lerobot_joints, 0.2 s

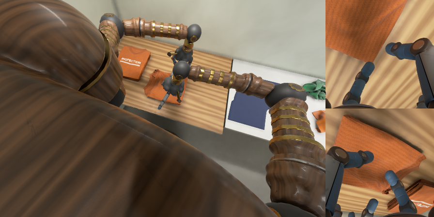R joints 4 72 -101 113 64 -79 17, 407 219 961, 3 17 -99, -9 98 16, 38, tips 0 -29 179, 146 0 157, 0 29 179, -146 0 157. L joints 55 74 -100 108 69 -93 -30, 624 294 962, -4 14 -99, -8 99 14, 37, tips 0 28 179, 145 0 158, 0 -29 179, -146 0 158. Torso joints 440. Base. Head 38 70. Camera 80 36 1656, 26 20 -94, 61 -79 0
{"right_j1.pos": 3.8, "right_j2.pos": 72.3, "right_j3.pos": -100.6, "right_j4.pos": 112.9, "right_j5.pos": 64.1, "right_j6.pos": -79.2, "right_j7.pos": 16.8, "right_grip.pos": 19, "right_thumb_x.pos": 0.0, "right_thumb_y.pos": -28.8, "right_thumb_z.pos": 179.0, "right_index_x.pos": 146.0, "right_index_y.pos": 0.0, "right_index_z.pos": 157.2, "right_middle_x.pos": -0.1, "right_middle_y.pos": 28.8, "right_middle_z.pos": 178.8, "right_ring_x.pos": -145.7, "right_ring_y.pos": 0.0, "right_ring_z.pos": 157.2, "left_j1.pos": 54.7, "left_j2.pos": 74.1, "left_j3.pos": -99.8, "left_j4.pos": 107.6, "left_j5.pos": 68.7, "left_j6.pos": -93.4, "left_j7.pos": -30.2, "left_grip.pos": 19, "left_thumb_x.pos": 0.0, "left_thumb_y.pos": 28.4, "left_thumb_z.pos": 178.8, "left_index_x.pos": 145.5, "left_index_y.pos": 0.0, "left_index_z.pos": 157.6, "left_middle_x.pos": -0.1, "left_middle_y.pos": -28.7, "left_middle_z.pos": 178.8, "left_ring_x.pos": -145.6, "left_ring_y.pos": 0.0, "left_ring_z.pos": 157.7, "t1.pos": 439.9, "forward.pos": 0.0, "left.pos": 0.0, "turn_left.pos": 0.0, "pan.pos": 37.6, "tilt.pos": 70.3}

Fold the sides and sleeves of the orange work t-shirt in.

{"right_j1.pos": 8.4, "right_j2.pos": 71.9, "right_j3.pos": -102.4, "right_j4.pos": 115.3, "right_j5.pos": 62.8, "right_j6.pos": -76.8, "right_j7.pos": 14.7, "right_grip.pos": 19, "right_thumb_x.pos": 0.0, "right_thumb_y.pos": -29.1, "right_thumb_z.pos": 179.0, "right_index_x.pos": 146.0, "right_index_y.pos": 0.0, "right_index_z.pos": 157.2, "right_middle_x.pos": -0.1, "right_middle_y.pos": 29.0, "right_middle_z.pos": 178.8, "right_ring_x.pos": -145.8, "right_ring_y.pos": 0.0, "right_ring_z.pos": 157.2, "left_j1.pos": 50.5, "left_j2.pos": 74.2, "left_j3.pos": -100.4, "left_j4.pos": 105.6, "left_j5.pos": 68.4, "left_j6.pos": -93.9, "left_j7.pos": -27.3, "left_grip.pos": 19, "left_thumb_x.pos": 0.0, "left_thumb_y.pos": 28.5, "left_thumb_z.pos": 178.8, "left_index_x.pos": 145.8, "left_index_y.pos": 0.0, "left_index_z.pos": 157.3, "left_middle_x.pos": -0.1, "left_middle_y.pos": -28.8, "left_middle_z.pos": 178.8, "left_ring_x.pos": -145.8, "left_ring_y.pos": 0.0, "left_ring_z.pos": 157.5, "t1.pos": 440.0, "forward.pos": 0.0, "left.pos": 0.0, "turn_left.pos": 0.0, "pan.pos": 37.6, "tilt.pos": 70.3}
